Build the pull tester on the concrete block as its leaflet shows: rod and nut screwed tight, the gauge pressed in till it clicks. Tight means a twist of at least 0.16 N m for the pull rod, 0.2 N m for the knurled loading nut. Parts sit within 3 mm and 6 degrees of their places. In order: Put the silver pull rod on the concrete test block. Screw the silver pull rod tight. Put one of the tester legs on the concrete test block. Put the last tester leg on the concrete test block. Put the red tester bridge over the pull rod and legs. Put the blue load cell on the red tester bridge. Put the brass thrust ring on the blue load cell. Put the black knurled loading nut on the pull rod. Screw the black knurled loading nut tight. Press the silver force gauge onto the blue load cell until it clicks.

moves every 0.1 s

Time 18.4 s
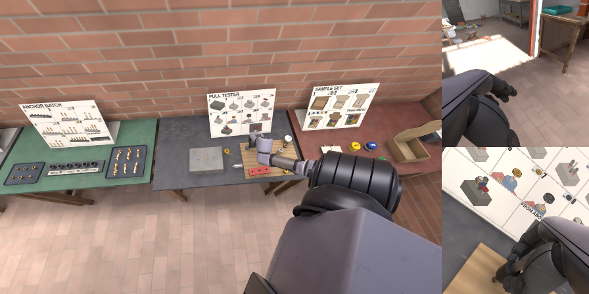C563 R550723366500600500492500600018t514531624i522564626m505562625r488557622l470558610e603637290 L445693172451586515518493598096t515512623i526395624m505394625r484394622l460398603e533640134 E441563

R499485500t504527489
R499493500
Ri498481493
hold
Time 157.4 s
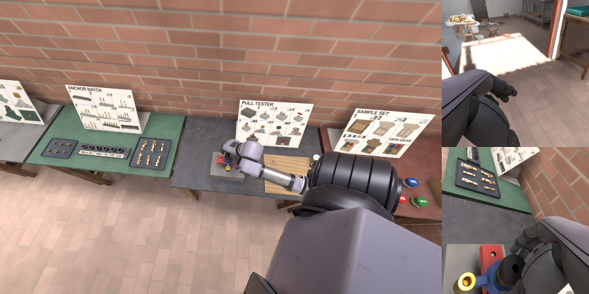C563 R509693334502600500428501569058t515510624i524583625m505583625r486583622l464584610e596643277 L443693173451586515517493598096t515512623i526395624m505394625r484394622l460398603e531639136 E441563

R501499500499439502500
R501499500498442501500
R501499502498443500500
R501499503499444501500
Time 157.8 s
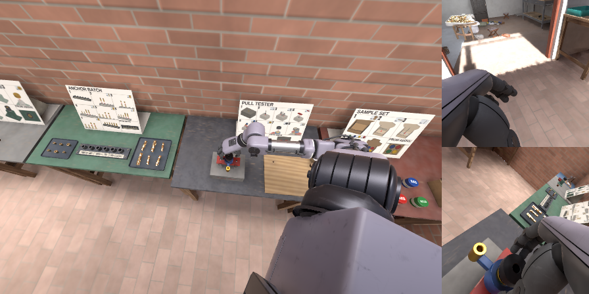C563 R510693334502600501402502482058t515510624i524583625m505583625r486583622l464584610e606624309 L443693174451586515517493598096t515512623i526395624m505394625r484394622l460398603e531640136 E441563

R500499502498443501500
R500499500498441500500t500502500i500499500m500499500r500499500l500501500
R498499500498438500500t500505500i500496500m500496500r500496500l501498500
R499499500498438500500t500507500i500497500m500499500l501495500
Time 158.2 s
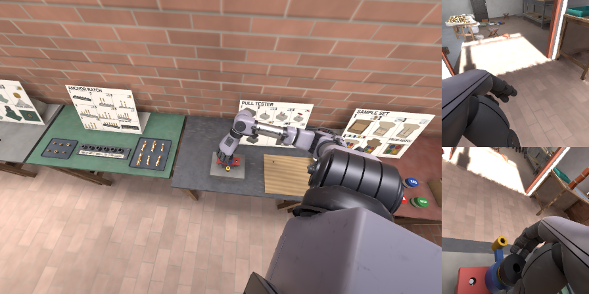C563 R510693335500600501447501415053t515513624i524581625m505581625r486581622l464583610e591628318 L443693173450586515517493598096t515512623i526395624m505394625r484394622l460398603e531640136 E441563

R499499500498445500500t499500500i500499500r500499500l501497500
R499499501499454499500t500501500i500498500m500498500r500498500l500500499
R499499500499471499500t500504500i500495500m500493500r500495500l500499500
R499499500499487499500t500504500m500490500l501495500
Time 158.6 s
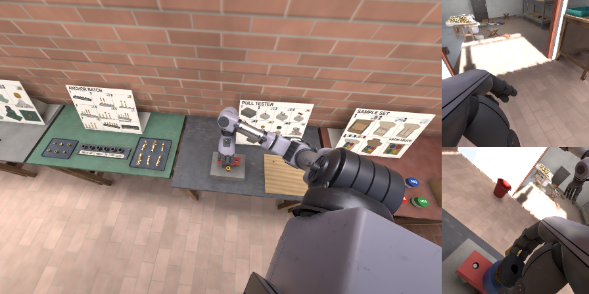C563 R509692335499600499498499400045t515517624i523577625m505577625r487577622l465580610e571640314 L443693173450586515517493598096t515512623i526395624m505394625r484394622l460398603e531640136 E441563

Rt500504500i500495500m500495500r500495500
Rt500504500i500495500m500495500r500495500
Rm500501500l501497500
Rt500499500i500500499m500501500l501497500
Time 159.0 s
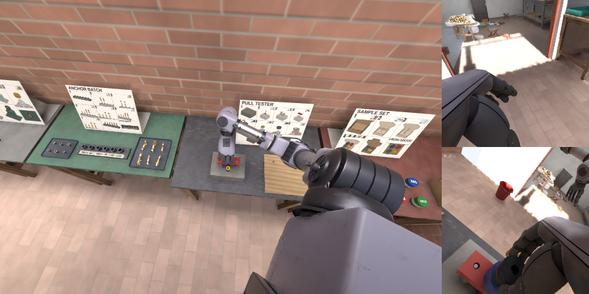C563 R509692335500600499499499400040t515519624i523574626m505575626r487571622l466575610e570640314 L443693173451586515517493598096t515512623i526395624m505394625r484394622l460398603e531640136 E441563

Rt501514497i499492498m500495498r500497500l501494500
Rt502529491i499484496m500490497
Rt504538486i498478495m500487497
R500500500t503535488i498480495m500488497
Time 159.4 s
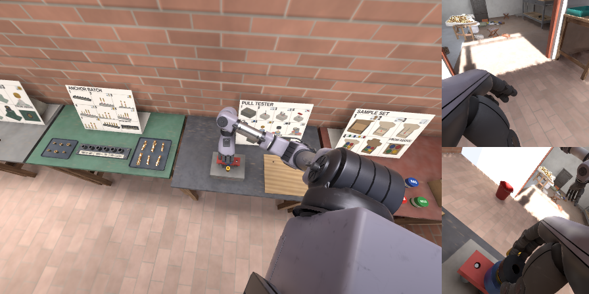C563 R509692335500600499499499400036t515523624i523573625m505575625r487569622l467570610e570640313 L443693173451586515517493598096t515512623i526395624m505394625r484394622l460398603e531640136 E441563

R500500499501510500500t503527492i499483496m500489497r500498500l500498500
R500500499501524500500t502519495i499487497m500491498
R501501499501541500500t502517496i499489498m500492498
R501501499500553500500t503515497i499490499m500493499
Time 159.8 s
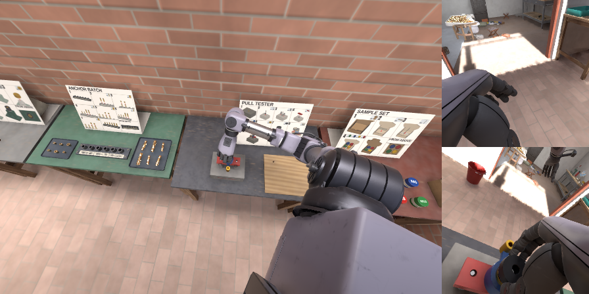C563 R510692335501600500460500408037t514522624i523573625m505574625r487567622l468568610e580635316 L443693173451586515517493598096t515512623i526395624m505394625r484394622l460398603e531640136 E441563

R501501500500559500500
R501501500501562500500i499490498
R501501499501559501500t502514497
R500501499501558501500t501512497i499490498
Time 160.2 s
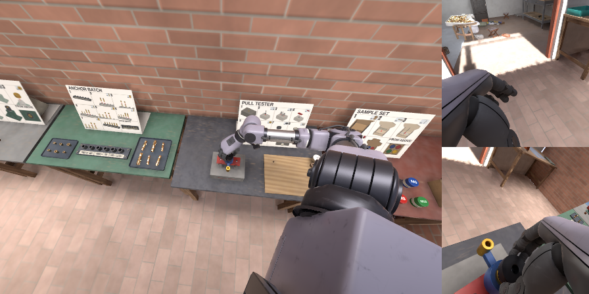C563 R509692334501600499405501470037t515522624i523573625m505574626r487567622l468568610e601621317 L443693173451586515517493598096t515512623i526395624m505394625r484394622l460398603e531640136 E441563

R500501499501557501500i499491498m500494498
R500501499501557500500t501513497
R500501499501558500500t501516496i499490498m500494498
R499501500502559499500t502520495i499488497m500493498
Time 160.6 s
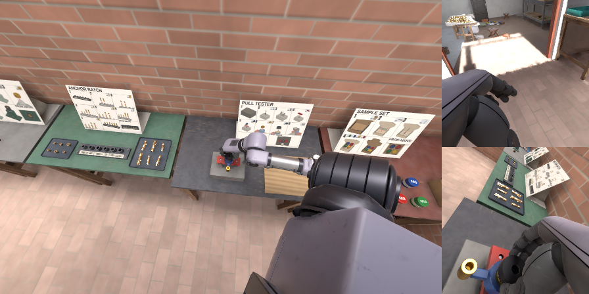C563 R509693334500600498412501548037t515521624i523573625m505574625r487567622l468568610e605633293 L443693173451586515517493598096t515512623i526395624m505394625r484394622l460398603e531640136 E441563

R499501500502561499500t502522494i499487497m500492498
R499501500501563499500
R500500500501562499500
R500500500501561498500
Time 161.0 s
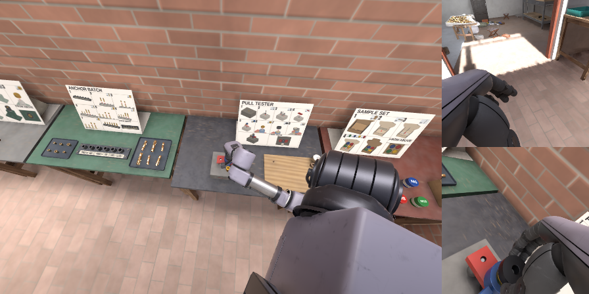C563 R509693334499600499480501598036t514522624i523573625m505574625r487567622l468568610e583650263 L443693173450586515517493598096t515512623i526395624m505394625r484394622l460398603e531640136 E441563

R500501500500561498500t503521495
R499501501500562498500
R500500501500557498500
R500500500500548498500t503519496i499489498
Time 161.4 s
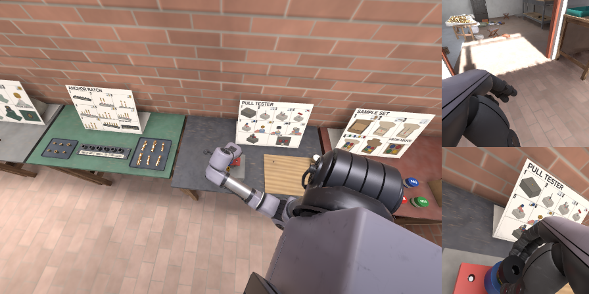C563 R508693335499600500551501586036t514522624i523573625m505574625r487567622l468568610e558655261 L443693173450586515517493598096t515512623i526395624m505394625r484394622l460398603e531640136 E441563

R500500500500534498500t502511498i499494499m500496499
R500500499500517498500t500501500i500499500m500499500
Rt500499500i500501500m500501500r500501500l500501500
hold
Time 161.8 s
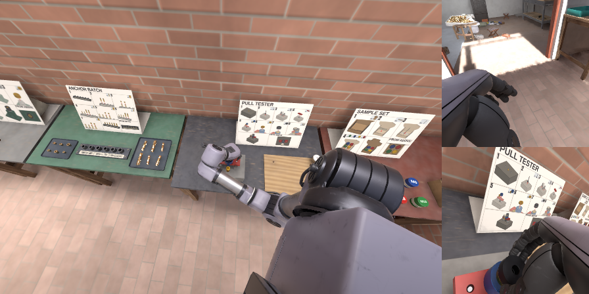C563 R508693335501600500575499566040t514520624i523575625m505576625r487568622l467569610e550655265 L443693173451586515517493598096t515512623i526395624m505394625r484394622l460398603e531640136 E441563

Rt500499500m500501500r500502500l500502500
Ri500501500r500502500l500502500
R500500500t500496500i500504500m500504500r500505500l499505500
Rl499504500
Rm500502500
Rt500498500r500504500l499503500
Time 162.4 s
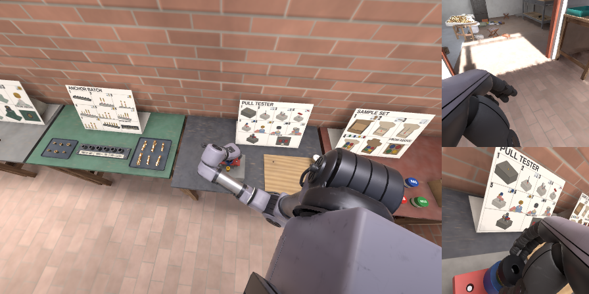C563 R508693335501600500575499566048t514516624i523579625m505579625r487573622l466574610e550655265 L443693173451586515517493598096t515512623i526395624m505394625r484394622l460398603e531640136 E441563

Rt501499500i500499500m500499500r499506500l499506500
hold
hold
R500500500500485501500t500497500i500503500m500502500r500504500l499503500
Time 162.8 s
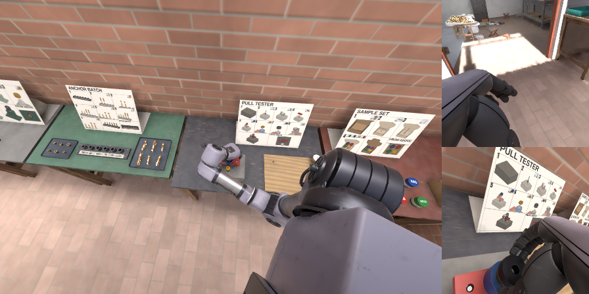C563 R508693335501600500574499567048t515515624i523578625m505579625r486579622l465579610e550655265 L443693173451586515517493598096t515512623i526395624m505394625r484394622l460398603e531640136 E441563

R500500499499469501500t500495500i501505500m500505500r500505500l499505500
R502501498499455500500
R501501499500446500500
R502500499500441501500i500501500
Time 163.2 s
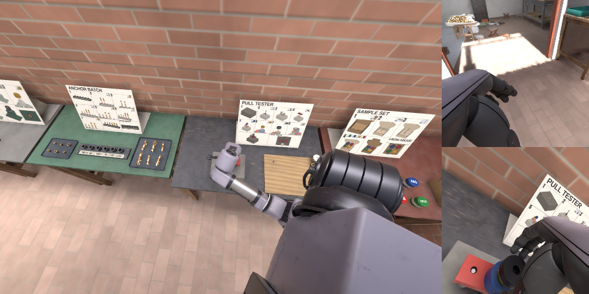C563 R508693335501600499517501599057t515511624i524583625m505583625r486583622l464584610e564654259 L443693173451586515517493598096t515512623i526395624m505394625r484394622l460398603e531640136 E441563

R502500498500438501500
R502499499500438501500
R501499500500438501500
R502499500500438501500
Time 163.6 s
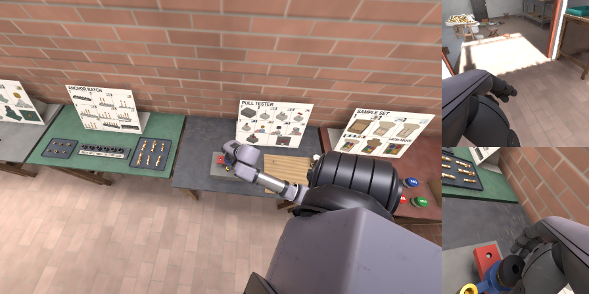C563 R509693334502600500436501576057t515510624i524583625m505583625r486583622l464584610e590647270 L443693173451586515517493598096t515512623i526395624m505394625r484394622l460398603e531640136 E441563

R502499500499438501500
R502499500499439501500
R501499501498440501500
R501500501498442501500
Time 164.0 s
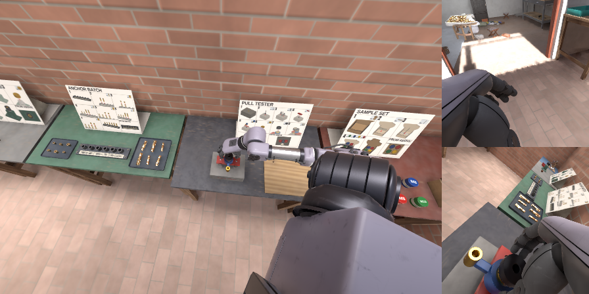C563 R509693334502600500400502502057t515510624i524583625m505584625r486583622l464584610e606628302 L443693174451586515517493598096t515512623i526395624m505394625r484394622l460398603e531639136 E441563

R501500502498443501500
R500499502498441501500
R499498501498440501500t500502500i500499500m500499500r500499500
R499498500498439501500t500505500i500495500m500495500r500496500l501497500
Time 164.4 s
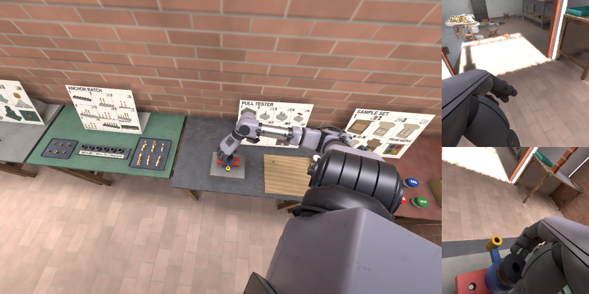C563 R510693335500600501432501427056t515511624i524582625m505583625r486583622l464584610e596625318 L443693173451586515517493598096t515512623i526395624m505394625r484394622l460398603e531640136 E441563

R499499500499439500500t501509500i500496500m500498500l501495500
R499499500499446499500t500501500i500499500r500499500l500500499
R499499500499456499500t500501500i500498500m500498500r500498500l500500499
R500500500499473499500t500503500i500495500m500495500r500495500l501497500
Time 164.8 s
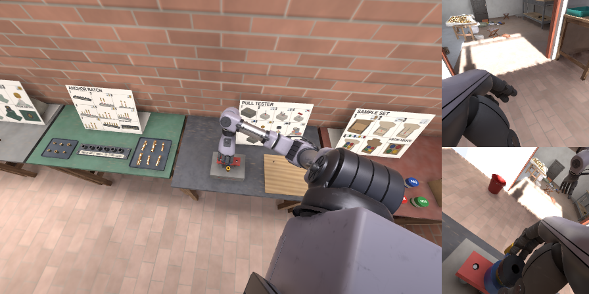C563 R509693335499600500490500400049t515515624i523579625m505581626r486580622l465582609e574638314 L443693173450586515517493598096t515512623i526395624m505394625r484394622l460398603e531640136 E441563

R500500500t500504500l501494500
Rt500504500i500495500m500495500r500495500l501494500
Rt500504500i500499500m500495500r500495500l501495500
Ri500501500m500495500l501496500
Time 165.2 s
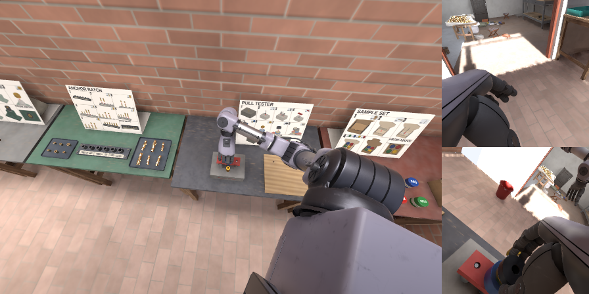C563 R509693335500600500499500400040t515519624i523575625m505575626r487574622l466575609e570640313 L443693173451586515517493598096t515512623i526395624m505394625r484394622l460398603e531640136 E441563

Rt500505499i500497499m500498499r500496500l501496500
Rt501521495i499488498m500494498l501496500
Rt502529491i499483497m500491497r500498500
R500500500500511500500t502527492i499486497
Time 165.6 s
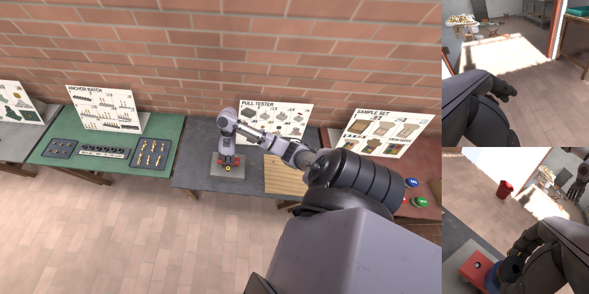C563 R509693335500600500498500400036t515522624i523573625m505575625r487569622l467570609e570640313 L443693173451586515517493598096t515512623i526395624m505394625r484394622l460398603e531640136 E441563

R500500500500526500500t502522494i499488497
R501500499501543500500t502519495i499489498m500492498
R500500499501554500500t503518496
R500500499500559500500
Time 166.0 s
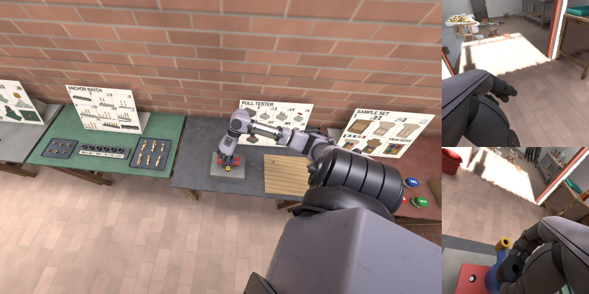C563 R510693335502600500439501421037t515522624i523574625m505575625r487569622l467570609e587631317 L443693173451586515517493598096t515512623i526395624m505394625r484394622l460398603e531640136 E441563

R500501499500562501500t503519495
R500501499501559501500
R500500499501559501500t502517496i499489498m500493498
R499500499501558501500
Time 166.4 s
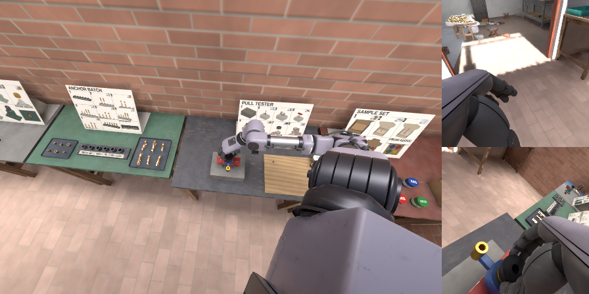C563 R509693334501600499400501493037t515522624i523574625m505575625r487569622l467570609e605622312 L443693173451586515517493598096t515512623i526395624m505394625r484394622l460398603e531640136 E441563

R499500499501557501500
R499500499502558500500
R499500500502560499500
R499500500501563499500
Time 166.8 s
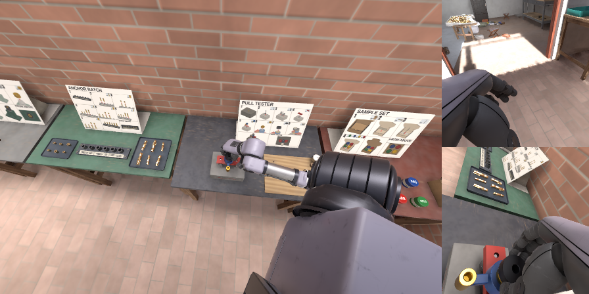C563 R509693334500600499428501569037t515522624i523574625m505575625r487569622l467570609e600640282 L443693173450586515517493598096t515512623i526395624m505394625r484394622l460398603e531640136 E441563

R499500501501562499500
R499500501501561498500
R499500500501562498500
R499500501501561498500
